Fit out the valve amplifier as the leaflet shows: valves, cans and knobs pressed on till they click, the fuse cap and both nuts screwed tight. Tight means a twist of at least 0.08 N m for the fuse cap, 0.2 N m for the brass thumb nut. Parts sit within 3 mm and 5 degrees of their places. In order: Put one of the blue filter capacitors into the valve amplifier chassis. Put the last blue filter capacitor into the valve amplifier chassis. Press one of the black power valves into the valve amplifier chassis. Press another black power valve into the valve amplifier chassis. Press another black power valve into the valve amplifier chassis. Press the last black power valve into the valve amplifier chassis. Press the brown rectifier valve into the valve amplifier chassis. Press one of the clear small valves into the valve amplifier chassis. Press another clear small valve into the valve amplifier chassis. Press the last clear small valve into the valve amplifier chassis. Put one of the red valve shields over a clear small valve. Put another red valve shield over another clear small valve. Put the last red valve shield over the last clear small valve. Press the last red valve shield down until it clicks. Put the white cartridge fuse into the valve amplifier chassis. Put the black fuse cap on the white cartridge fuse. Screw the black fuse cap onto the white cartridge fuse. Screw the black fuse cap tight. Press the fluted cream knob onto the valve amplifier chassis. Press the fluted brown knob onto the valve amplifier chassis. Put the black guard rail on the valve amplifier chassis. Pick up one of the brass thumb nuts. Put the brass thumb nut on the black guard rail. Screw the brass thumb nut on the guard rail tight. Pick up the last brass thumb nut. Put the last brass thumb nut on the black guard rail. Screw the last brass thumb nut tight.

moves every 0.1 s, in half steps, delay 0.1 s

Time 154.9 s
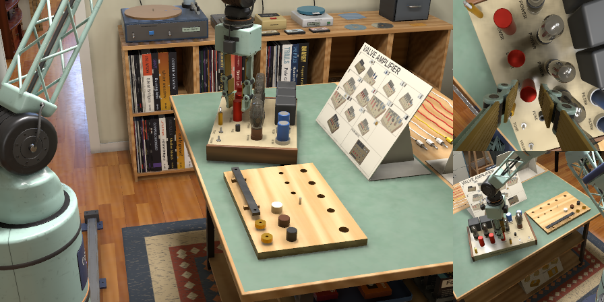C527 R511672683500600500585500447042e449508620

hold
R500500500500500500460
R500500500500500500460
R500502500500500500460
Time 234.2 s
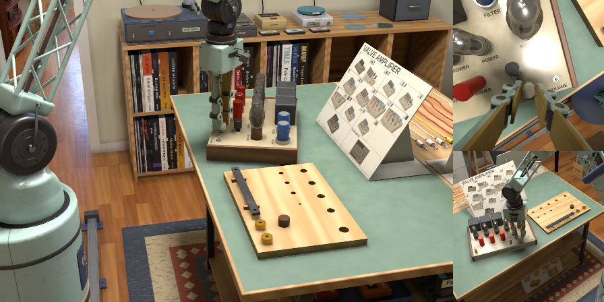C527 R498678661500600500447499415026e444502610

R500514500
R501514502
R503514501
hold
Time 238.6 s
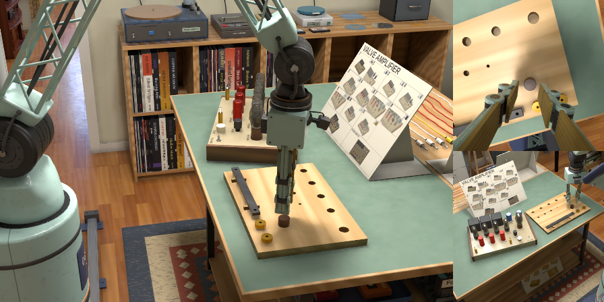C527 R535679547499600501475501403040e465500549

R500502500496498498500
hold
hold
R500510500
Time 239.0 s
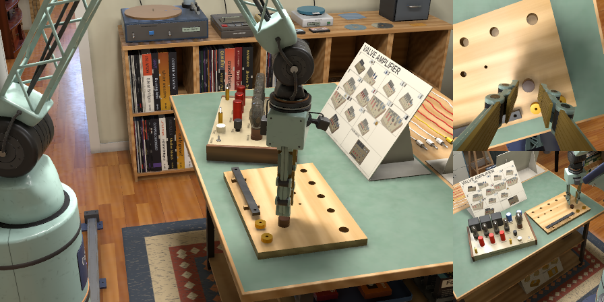C527 R535679547500600500476500403040e464500550

R500522500
R500532500
R500532500
R500526500
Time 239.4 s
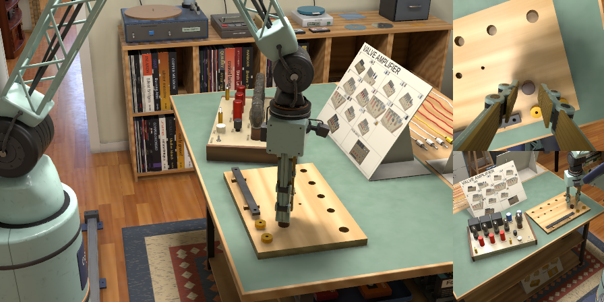C527 R535685547500600500476500403040e469503550

R500520500
R500508500
hold
hold
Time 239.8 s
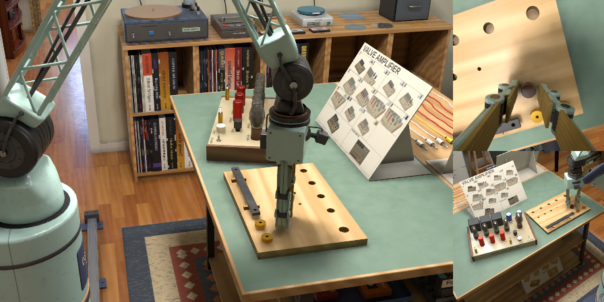C527 R535688547500600500476500403040e471504550

R500500500500500500460
R500502500
hold
hold
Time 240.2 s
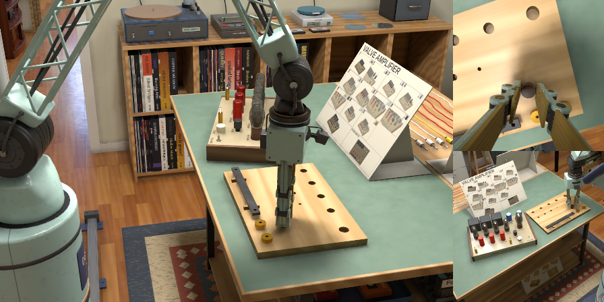C527 R535688547500600500476500403027e471504550

hold
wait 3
R500490500
R499480503
R493476519
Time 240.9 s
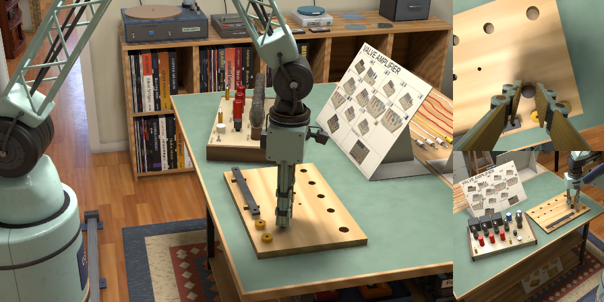C527 R535687547500600500476500403026e470504550

R485478539
R474482563500498500500
R466482583501496502500
R462484595501496502500
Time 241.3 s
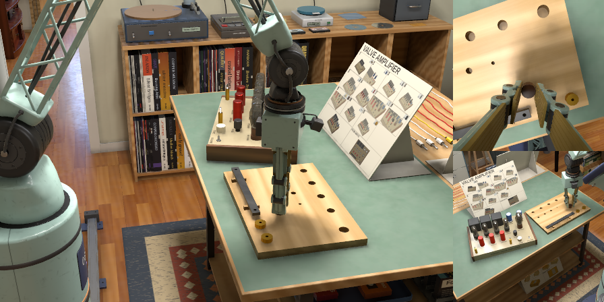C527 R532682555501600499477499403026e465500554

R461484598504496502500
R460484599504494502500
R460484599
R460486599504496502500
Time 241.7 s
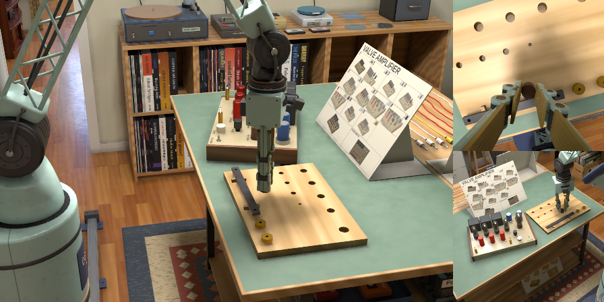C527 R523678578501600498480498402026e455496569

R460486599505494504500
R461486600
R461488600507496503500
R460488599507494503500
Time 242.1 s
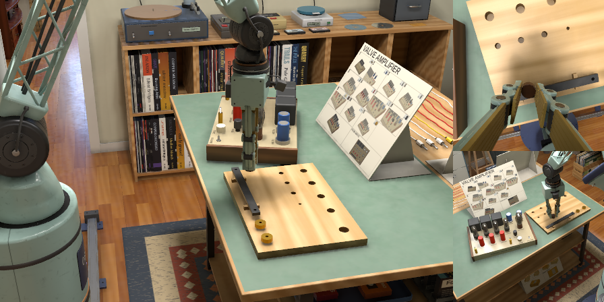C527 R515675600501600498483498401026e449494579

R460486599
R460486599504496502500
R461488600504496502500
R461490600505494504500
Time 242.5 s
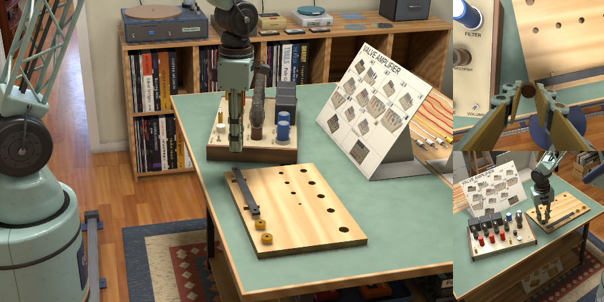C527 R506672621501600498487498401026e442494589

R461490598
R466494587
R472498574506498501500
R482504548
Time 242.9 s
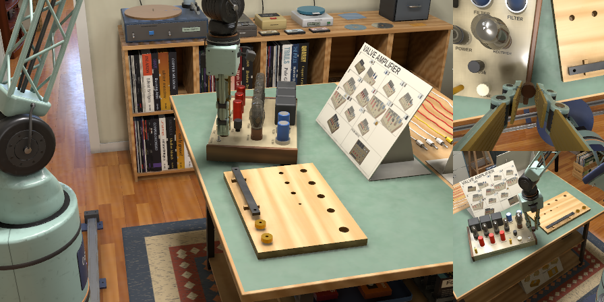C527 R498670640501600498489498401026e438494597

R489508527504500502500
R496506512
hold
hold
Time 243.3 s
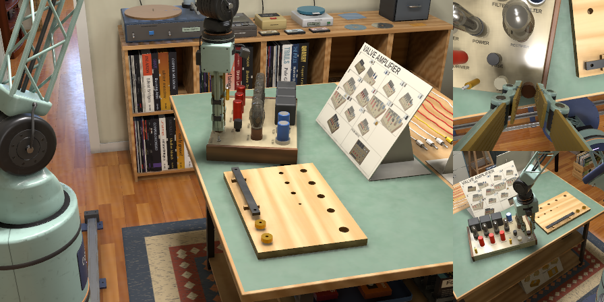C527 R496672646500600499489499401026e438495599

hold
R499510498
R499518498
R500522500
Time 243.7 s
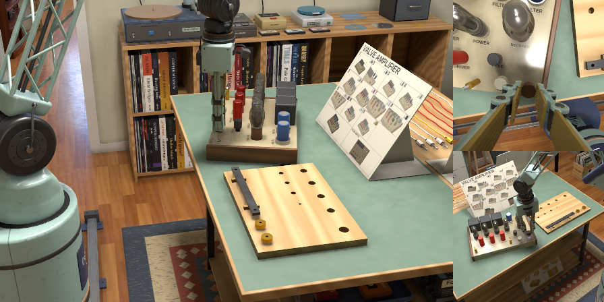C527 R496673646500600500489500401026e440496600

R500520500
R500518500
R500516500
R500516500
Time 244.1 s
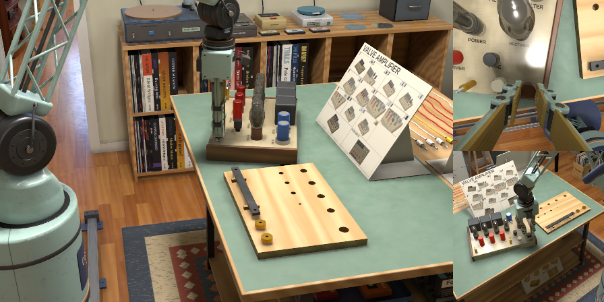C527 R496677646500600500489500401027e442497601

R500516500
R500514500
R500514500
hold
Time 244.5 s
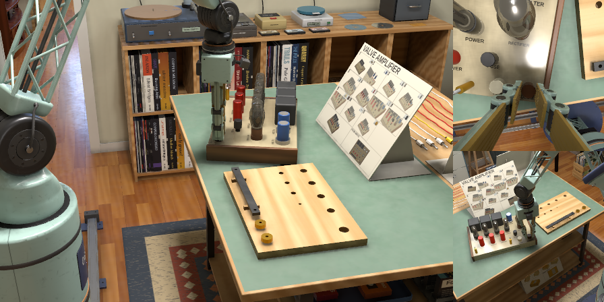C527 R496679646500600500489500401026e443498603

R501514502
hold
hold
R500504500
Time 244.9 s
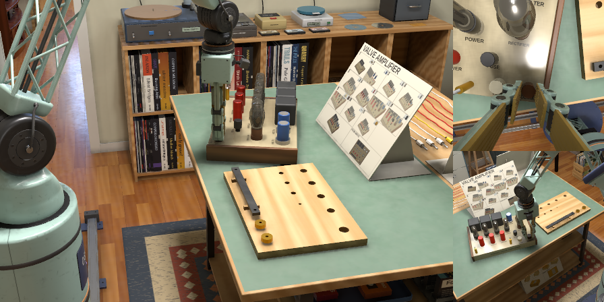C527 R496679646500600500489500401026e443498603

R500498500
R500496500
hold
hold
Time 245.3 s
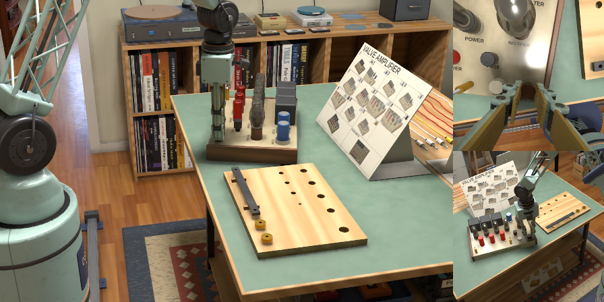C527 R496679646500600500489500401026e443498602

R501496502500500500510
hold
hold
hold
hold
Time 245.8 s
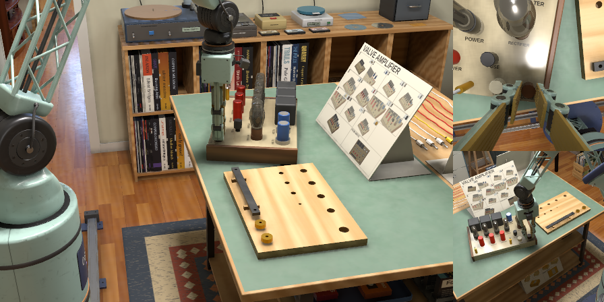C527 R496679646500600500489500401029e443498603

R500496500
hold
hold
R500494500
R500484500
